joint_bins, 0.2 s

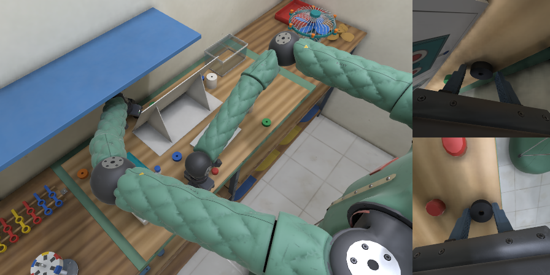R joints 84 3 -113 102 -102 69 5, 552 228 25, 0 0 -100, -99 -14 0, 41. L joints 82 28 -111 57 117 -40 -39, 1048 205 27, 28 -40 -87, 82 57 0, 56. Torso joints 773. Base. Camera 206 489 1021, 43 -37 -82, -65 -76 0

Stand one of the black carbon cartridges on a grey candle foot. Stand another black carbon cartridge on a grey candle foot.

128 128 128 128 128 128 128 72 128 128 128 128 128 128 128 71 128 128 128 128
